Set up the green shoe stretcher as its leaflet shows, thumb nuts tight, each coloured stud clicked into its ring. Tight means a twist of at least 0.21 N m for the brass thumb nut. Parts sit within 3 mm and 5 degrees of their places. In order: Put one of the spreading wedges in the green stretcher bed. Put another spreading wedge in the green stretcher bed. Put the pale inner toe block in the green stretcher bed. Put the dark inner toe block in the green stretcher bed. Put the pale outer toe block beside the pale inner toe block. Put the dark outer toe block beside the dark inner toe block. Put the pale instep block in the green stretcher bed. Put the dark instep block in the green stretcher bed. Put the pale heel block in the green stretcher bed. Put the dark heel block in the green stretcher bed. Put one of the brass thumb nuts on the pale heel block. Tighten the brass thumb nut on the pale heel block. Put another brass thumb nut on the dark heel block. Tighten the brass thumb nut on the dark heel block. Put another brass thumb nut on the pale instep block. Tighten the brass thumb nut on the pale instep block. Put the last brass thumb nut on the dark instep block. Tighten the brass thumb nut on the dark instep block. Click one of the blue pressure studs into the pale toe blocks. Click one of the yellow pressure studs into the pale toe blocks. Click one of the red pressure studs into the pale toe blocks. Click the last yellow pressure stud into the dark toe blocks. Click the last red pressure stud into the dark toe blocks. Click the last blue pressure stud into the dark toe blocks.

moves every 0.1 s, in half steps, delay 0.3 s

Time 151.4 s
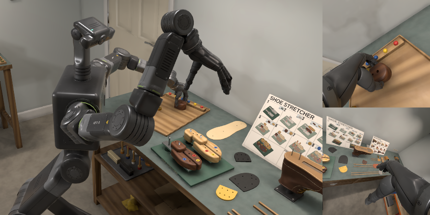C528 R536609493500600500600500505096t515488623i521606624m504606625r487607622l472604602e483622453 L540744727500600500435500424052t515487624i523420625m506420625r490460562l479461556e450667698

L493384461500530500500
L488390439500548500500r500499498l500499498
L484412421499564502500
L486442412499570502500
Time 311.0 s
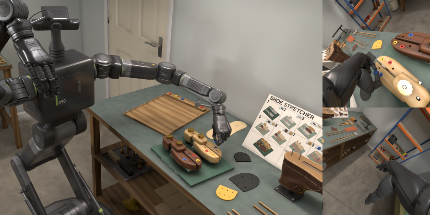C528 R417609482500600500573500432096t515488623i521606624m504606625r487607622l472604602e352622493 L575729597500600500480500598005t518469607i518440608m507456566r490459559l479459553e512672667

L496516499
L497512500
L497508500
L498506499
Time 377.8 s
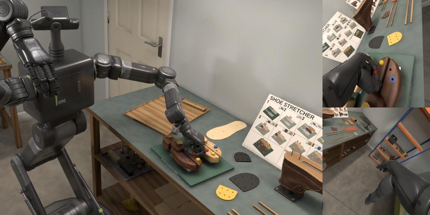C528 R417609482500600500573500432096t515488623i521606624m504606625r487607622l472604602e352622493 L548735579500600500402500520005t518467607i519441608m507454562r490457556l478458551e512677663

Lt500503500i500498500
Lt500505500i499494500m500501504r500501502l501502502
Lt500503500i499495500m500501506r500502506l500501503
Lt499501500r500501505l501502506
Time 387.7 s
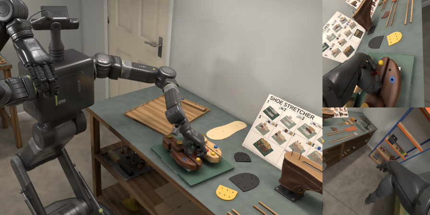C528 R417609482500600500573500432096t515488623i521606624m504606625r487607622l472604602e351622493 L548736579500600500402500520013t517473607i518433608m507456572r490460564l478460556e512676662

Lt500499500i500501499
Ll500500501
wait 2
L499478502
L499458502500502500500
L501444506494510501500
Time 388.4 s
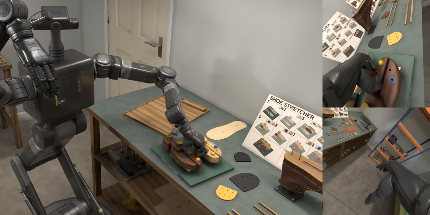C528 R417609482500600500573500432096t515488623i521606624m504606625r487607622l472604602e351622493 L548736579500600500402500520012t517473606i517433607m507457574r490460566l478461559e512676662

L503444513487518503500
L505448517483526505500
L506452518482532506500
L506456518484530507500
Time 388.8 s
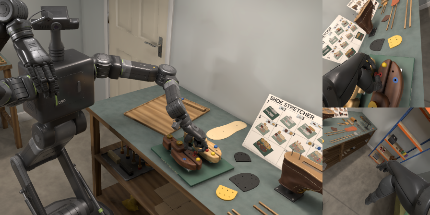C528 R417609482500600500573500432096t515488623i521606624m504606625r487607622l472604602e351622493 L548727580499600497403500526012t517473606i517433607m507457574r490460566l478461559e512673666

L506464515487524507500
L504478508491514505500
L500490503
hold
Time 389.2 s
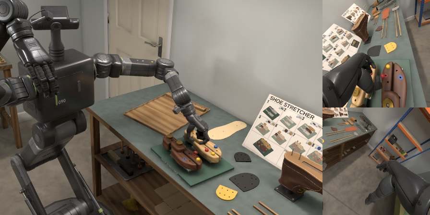C528 R417609483500600500573500432096t515488623i521606624m504606625r487607622l472604602e351622493 L549719582494599487409500542012t517473606i517433607m507457574r490460566l478461559e510670675

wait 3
Lt500501501i499499502
Lt501507509i498491511
Lt501521517i497477517
Lt500532516i498469514
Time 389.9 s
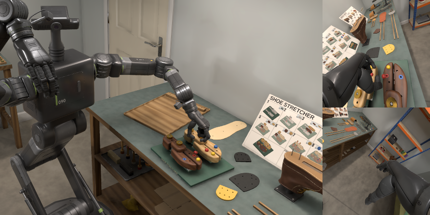C528 R417609482500600500573500432096t515488623i521606624m504606625r487607622l472604602e351622493 L549718583492598485411500546012t517473606i517433607m507457574r490460566l478461559e509669678

Lt498531508i500475506
Li501484499
Lt498509498
hold
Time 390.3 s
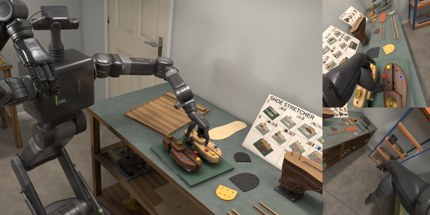C528 R417609482500600500573500432096t515488623i521606624m504606625r487607622l472604602e351622493 L549718583492598485411500546060t517503625i514401625m507457574r490460566l478461559e509669678

hold
hold
hold
hold
hold
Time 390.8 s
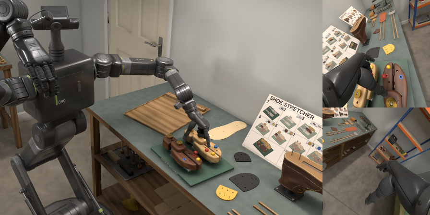C528 R417609482500600500573500432096t515488623i521606624m504606625r487607622l472604602e351622493 L549718583492598485411500546072t515512623i515394623m507457574r490460566l478461559e509669678

L500502503493502502500t500494502i500507502
L501506506488502506500t500488502i500513502
L502510510485500509500t500485501i500517501
L504510511485500509500t500489500i500513500
L502510510485500509500t499492499i500511500
L502510510484500507500t499490499i500512500
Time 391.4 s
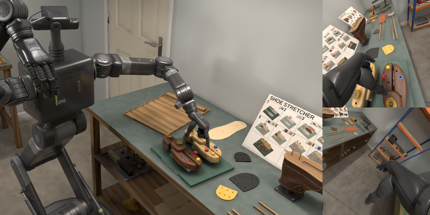C528 R417609482500600500573500432096t515488623i521606624m504606625r487607622l472604602e351622493 L549718583490598481412500547063t515507625i515401625m507457574r490460566l478461559e508669679

L502510507484500507500t500487500i500512500
L504510508484500507500t500488500i500512500
L504510508485500509500t500489500i500507500
L502510510487500507500t500491500i500505500
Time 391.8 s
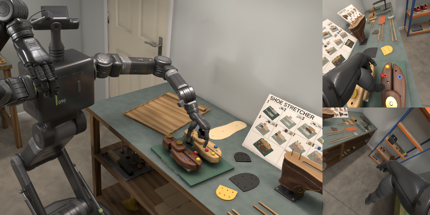C528 R417609482500600500573500432096t515488623i521606624m504606625r487607622l472604602e351622493 L550721584484594471412500547041t515493624i515418625m507457574r490460566l478461559e506669683

Lt500502500i500502500
L500500503496500502500t501498500i501508499m500500499r500500499l500499499
Lt500499500i500502500m499500500r500500501l501500500
Lt500495500r500500501
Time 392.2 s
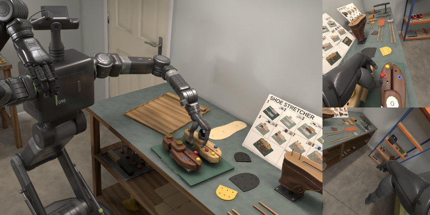C528 R417609483500600500573500432096t515488623i521606624m504606625r487607622l472604602e351622493 L551723585479590461412500547021t515479624i515429625m507457574r490460566l478461559e505670686

Lt500499500i500499500m500500501r500500501
L497504495t500493499i500507499m500500499r500500498l500500499
L494512488501498498500t500499500i500501500m500499500r500500499l500499500
L491520485t500493499i500506499m500500499r500500499l500499499
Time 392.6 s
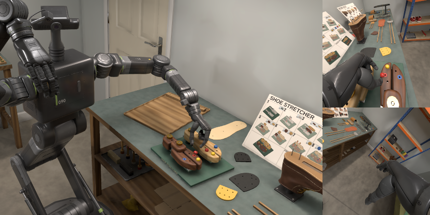C528 R417609482500600500573500432096t515488623i521606624m504606625r487607622l472604602e351622493 L551723586478589460412500547018t515478624i516433625m506457574r490460566l479461559e504670687

L491524485t500501500i499496500m500500501r500500501l500500501
L495524491
L497522497t500502501
L497518500
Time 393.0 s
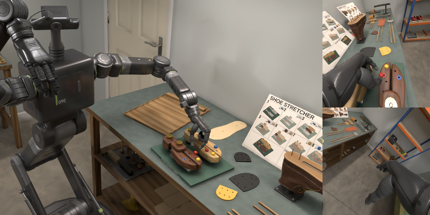C528 R417609483500600500573500432096t515488623i521606624m504606625r487607622l472604602e351622493 L550726584479589460411500546013t515474624i516436625m506456573r490460565l479461559e505671685

L497514500
L500508500
hold
hold
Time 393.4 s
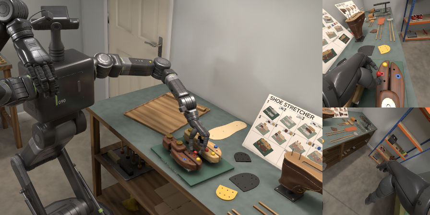C528 R417609482500600500573500432096t515488623i521606624m504606625r487607622l472604602e351622493 L550730583479589460411500546015t515474624i515433625m506457574r490460566l479461560e505673684

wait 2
Lt499495500i500501501
Lt499493500i500503501
Lt499498499i500504500
Lt500498499i501507500
L500500500i501507500
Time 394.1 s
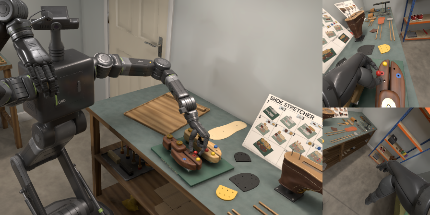C528 R417609483500600500573500432096t515488623i521606624m504606625r487607622l472604602e351622493 L550731583479589460411500546014t515474625i515432625m506457574r490460566l479461560e505673684

hold
Li501506500
Lt500499500i500503499
Lt500494499i500507498m500500499r500500499l500500499
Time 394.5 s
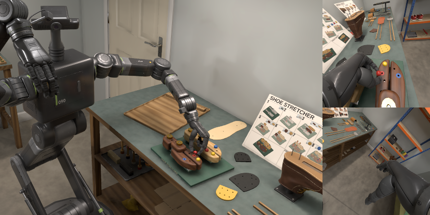C528 R417609482500600500573500432096t515488623i521606624m504606625r487607622l472604602e351622493 L550731583479589460411500546009t515472624i516439626m506457574r490460566l479461560e505673684

Lt501492498i501507497m500500497r500500497l501500497
Lt500495499i500504499
L498494499m500500497r500500497
L498490499m500500497r500500497l500499498
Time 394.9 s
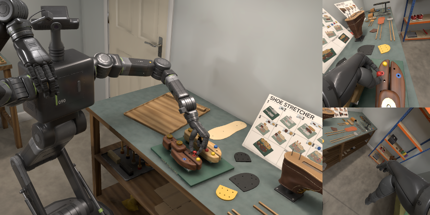C528 R417609482500600500573500432096t515488623i521606624m504606625r487607622l472604602e351622493 L550731583479589460411500546008t515472624i516442626m506457574r490460566l479461560e505673684

L498484499497500500500i501504498m500500497
L499484502500500500500e502488501
L498486499509502495500r500499499l500500499
L497488495519502489500
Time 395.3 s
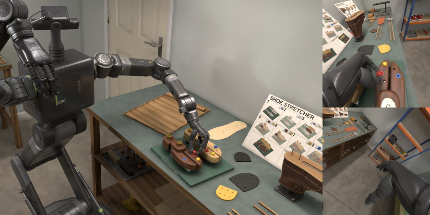C528 R417609482500600500573500432096t515488623i521606624m504606625r487607622l472604602e351622493 L550731583479589460411500546007t515471624i516442626m506456570r490460563l479461557e505673684

L493490492525500484500
L495490491531498484500
L493490489535500482500
L493492487539500480500
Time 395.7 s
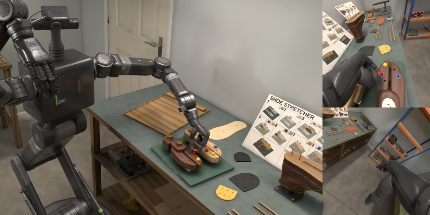C528 R417609483500600500573500432096t515488623i521606624m504606625r487607622l472604602e351622492 L550729582483593467412500547007t515471624i516442625m506456569r490459561l479460555e507672681

L493492487540500479500
L491492485542500477500
L490496487542500477500t501495499m500500499
L490498487540500479500e516496433
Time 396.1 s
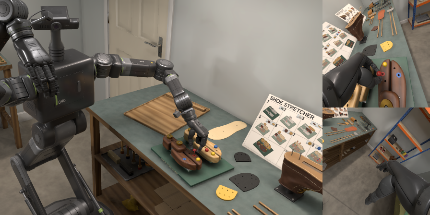C528 R417609482500600500573500432096t515488623i521606624m504606625r487607622l472604602e351622492 L549728581493599487411500546007t515471624i516442625m506456569r490459561l479460555e509672675

L493500489538500479500
L495500491536500480500
L493502492531500484500
L494502495524500486500
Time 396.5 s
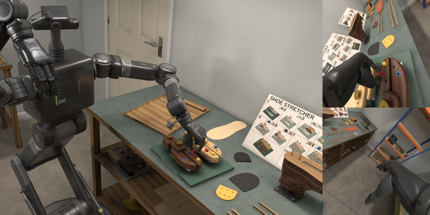C528 R417609482500600500573500432096t515488623i521606624m504606625r487607622l472604602e352622493 L548727579510598519411500547007t515471624i516442625m506456568r490459561l479460555e513672659

L496500499515500491500
hold
hold
hold
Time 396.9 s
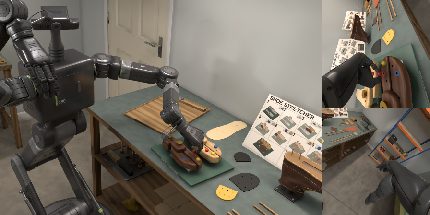C528 R417609482500600500573500432096t515488623i521606624m504606625r487607622l472604602e352622493 L548727579519591536412500547007t515471624i516442625m506456568r490459561l479460555e514672652

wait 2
L499500502
hold
L499500502
hold
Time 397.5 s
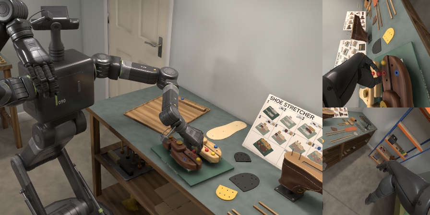C528 R417609482500600500573500432096t515488623i521606624m504606625r487607622l472604602e351622493 L548728579521590539411500547007t515471624i516442625m506456568r490459561l479460555e514672650

hold
L500500500501500506500
L500502497502500510500
L500502497504500514500
L501502498506500512500
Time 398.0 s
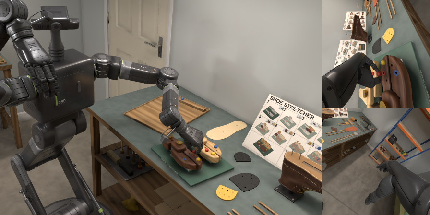C528 R417609482500600500573500432096t515488623i521606624m504606625r487607622l472604602e352622493 L548728579520590539411499546007t515471624i516442625m506456568r490459561l479460555e514673650

L502504501504500508500
L500504503
L500504503
L500502503
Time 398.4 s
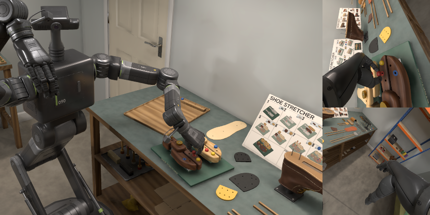C528 R417609482500600500573500432096t515488623i521606624m504606625r487607622l472604602e352622493 L548729578512590542412491546007t515471624i516442625m506456568r490459561l479460555e514673648

L500502503
L500502503
hold
hold
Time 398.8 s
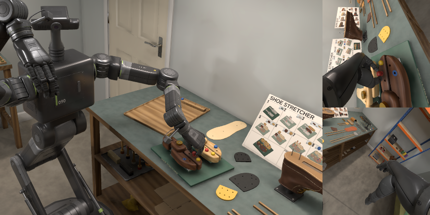C528 R417609482500600500573500432096t515488623i521606624m504606625r487607622l472604602e351622493 L548730578512590542412491546007t515471624i516442625m506456568r490459561l479460555e514673648

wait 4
L497496503
hold
hold
hold
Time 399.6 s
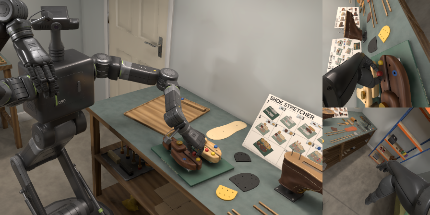C528 R417609482500600500573500432096t515488623i521606624m504606625r487607622l472604602e351622493 L548730578512590542412491546007t515471624i516442625m506456568r490459561l479460555e514673648

L500500500
hold
L498502499
hold
L499502502
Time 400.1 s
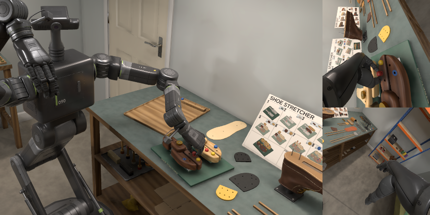C528 R417609482500600500573500432096t515488623i521606624m504606625r487607622l472604602e351622493 L548730578512590542412491546007t515471624i516442625m506456568r490459561l479460555e514673648

L499502502
hold
hold
hold
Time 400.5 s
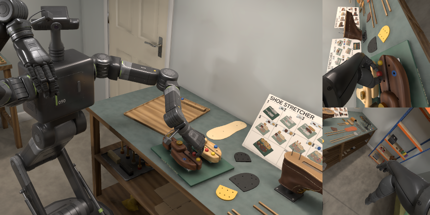C528 R417609482500600500573500432096t515488623i521606624m504606625r487607622l472604602e351622493 L548731578512590542412491546007t515471624i516442625m506456568r490459561l479460555e514673648

Lt500497500i500502500
Lt500501500i500501500
Li500499500
Lt500502500i500498500
Lt500502500i500497500
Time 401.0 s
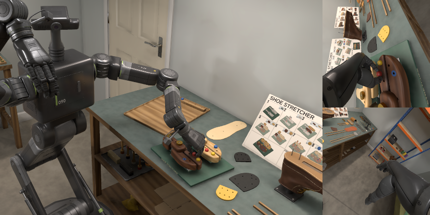C528 R417609482500600500573500432096t515488623i521606624m504606625r487607622l472604602e352622493 L548731578512590542412491546008t515472625i516442625m506456568r490459561l479460555e514674648

Lt500503500i499496500
Lt500503500i499494500
Lt500501500i499494500
Li500495500
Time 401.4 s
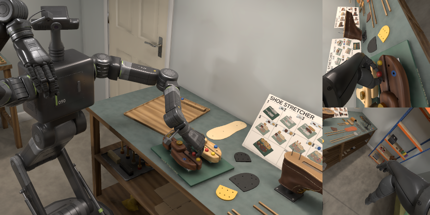C528 R417609482500600500573500432096t515488623i521606624m504606625r487607622l472604602e352622493 L548731578512590542412491546011t515475625i516440625m506456568r490459561l479460555e514674648

Lt500499500i500496500
L499494502
L499486502
L499478504495500503500m500500501r500500501l500500501
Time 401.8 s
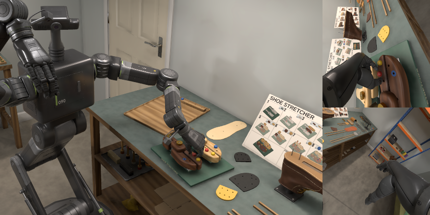C528 R417609482500600500573500432096t515488623i521606624m504606625r487607622l472604602e352622493 L548731578512590542412491546015t515476625i516435625m506456568r490459561l479460555e514674648

L499478507486498504500t500499500m500500502r500500502l500500502
L499482507477498507500m500499503r500501504l500500503
L498488509470498509500m500499503r500501503l500500502
L500488510465498508500m500500502r500500502l500500502e495494557
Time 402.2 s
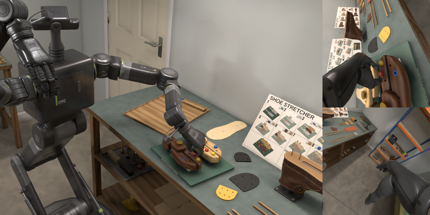C528 R417610482500600500573500432096t515488623i521606624m504606625r487607622l472604602e352622493 L548729578511591540412491546015t515475625i515433625m506456568r490459561l478460555e514673649

L500488510464498510500m500500502r500500502
L498488509464498510500m500500502
L498490509467498509500m500500502l501500501
L498492509475500506500m500500502l501501501
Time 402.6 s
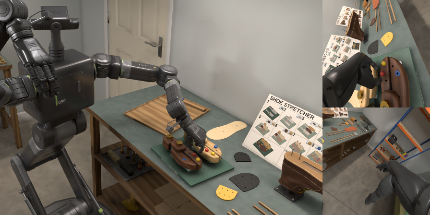C528 R417609482500600500573500432096t515488623i521606624m504606625r487607622l472604602e351622493 L548726579505598517412496547015t515474625i515433625m506456571r490460565l478460558e513672661

L499494504486500504500
L499496502496500502500
hold
hold
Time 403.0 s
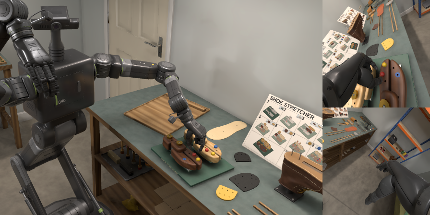C528 R417609482500600500573500432096t515488623i521606624m504606625r487607622l472604602e351622492 L548725580501600501411500546015t515474625i515433625m506456573r490460566l479461559e511672669

hold
Lt500496500
Lt500494500i500503501
Lt500494500
Lt500495500i500504500
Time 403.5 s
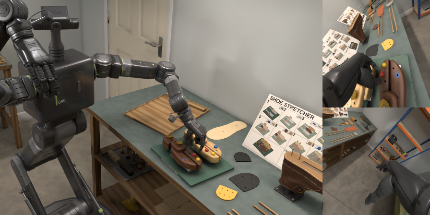C528 R417609482500600500573500432096t515488623i521606624m504606625r487607622l472604602e351622492 L548725580500600500411500546014t515474625i515433625m506456574r490460566l479461560e511672669

Lt500495500i500506500
Lt500495500i500506500
Lt500495500i500506500
Lt500495500i501506500
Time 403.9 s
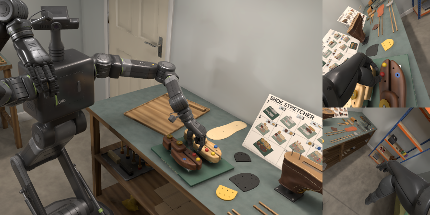C528 R417609482500600500573500432096t515488623i521606624m504606625r487607622l472604602e351622492 L548725580500600500411500546005t515467625i516437626m506456574r490460566l479461560e511672669

Lt500495500i501506500
Lt500495500i501506500
Lt500493498i501507498
L498502499t503475489i505525488m500500498r500499498l500499498
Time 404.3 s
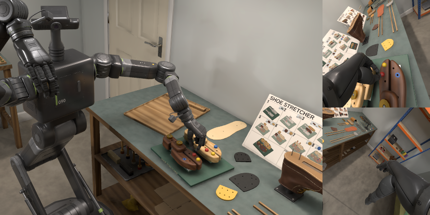C528 R417609482500600500573500432096t515488623i521606624m504606625r487607622l472604602e351622492 L548725580500600500411500546000t515462625i516443626m506456574r490460566l479461560e511672669

L498508499t504466482i507533481m500500497r500500497l501500497
L500512500t503475489i505524488m500500497l501500497
L500510500t502485494i503514494m500500497r500500497l501500497
L500506500t501495498i501505498m500500497r500500497
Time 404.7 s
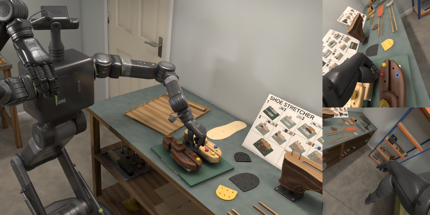C528 R417609482500600500573500432096t515488623i521606624m504606625r487607622l472604602e351622492 L548726579500600500411500546000t515457624i517448625m506456573r490460565l479461558e511672669

Lt501499498i500502499m500500497r500500497l500500498
Li499502499m500500497r500500497l500500498
Lm500500497r499499498l500499499
Lm500500499l500499500
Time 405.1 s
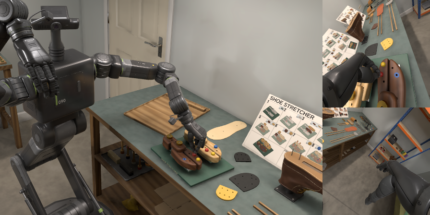C528 R417609482500600500573500432096t515488623i521606624m504606625r487607622l472604602e351622492 L548728579500600500411500546000t514458624i517447626m506456569r491460561l480461555e511673669

L497498500m500500501r499498500
L497500500r500499501l500500501
L497504500
L499506502
L499510502
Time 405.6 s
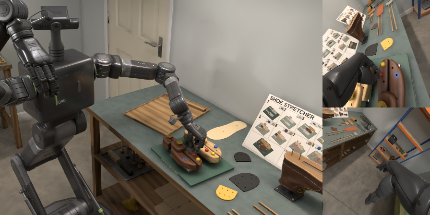C528 R417609482500600500573500432096t515488623i521606624m504606625r487607622l472604602e351622492 L548728579500600500411500546000t515459623i517447625m506456567r490459559l479460554e511673669

L499510502
L496514502
L496518502t501493498i501506498m500500502r500500501l500500501
L497520503r500500502l500501502
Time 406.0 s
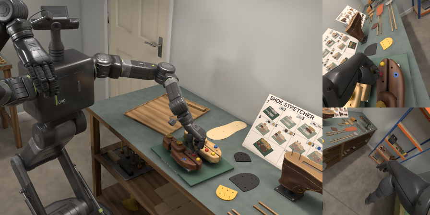C528 R417609482500600500573500432096t515488623i521606624m504606625r487607622l472604602e351622492 L548729579500600500411500546000t515459623i517447625m506456568r490459560l479460555e511674669

Li501507498m500501503
Lt501492499
Lr500500501
hold
